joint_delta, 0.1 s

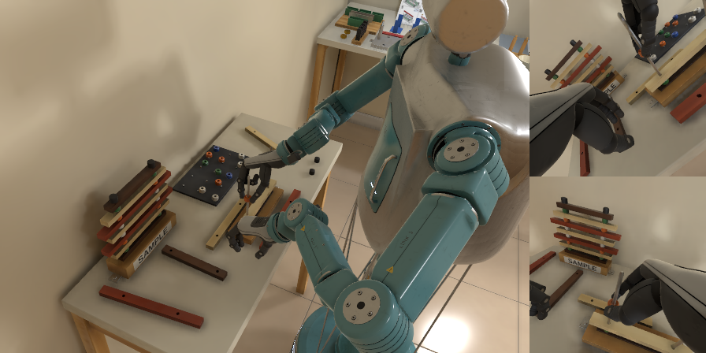R joints 38 16 -67 115 -1 -89 104, 432 24 127, 19 46 -87, 92 -38 0, 6, tips 16 32 125, 15 61 126, 7 44 66. L joints 55 55 -87 126 14 -58 69, 409 160 82, 11 -4 -99, -93 34 -12, 34, tips 15 -22 125, 21 -71 125, 4 -71 125. Torso joints 418. Camera 353 841 892, 4 -76 -65, -99 -10 6

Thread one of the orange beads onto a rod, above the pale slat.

R470508476450463569525494t500504499i500496499m500500501 L500500500500500500500499t500500500i500499500m500500500
